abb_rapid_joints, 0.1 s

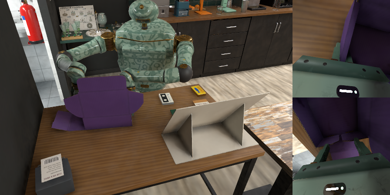R joints 96 43 -74 91 124 -122 -19, 578 -249 91, 2 0 -100, 95 30 2, 78. L joints 98 7 -95 99 100 -111 146, 506 -17 22, 32 9 -94, 28 -96 0, 9. Torso joints 192. Base. Camera 1403 230 739, -82 -15 -55, -17 99 -1
T_ROB_R: MoveAbsJ [95.6,43.4,-74.2,91.4,124.3,-122.0,-18.9], vmax, fine, tool0;
T_ROB_R: g_MoveTo 78.2;
T_ROB_L: MoveAbsJ [98.3,7.0,-95.5,98.8,99.9,-111.1,145.8], vmax, fine, tool0;
T_ROB_L: g_MoveTo 9.3;
Set_torso [192.1];
Set_base [0.0,0.0,0.0];

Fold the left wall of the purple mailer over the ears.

T_ROB_R: MoveAbsJ [94.8,42.8,-74.4,90.2,123.8,-121.8,-19.7], vmax, fine, tool0;
T_ROB_R: g_MoveTo 79.2;
T_ROB_L: MoveAbsJ [97.1,7.0,-96.0,98.5,97.8,-110.3,145.4], vmax, fine, tool0;
T_ROB_L: g_MoveTo 6.3;
Set_torso [190.6];
Set_base [-0.1,0.0,0.0];
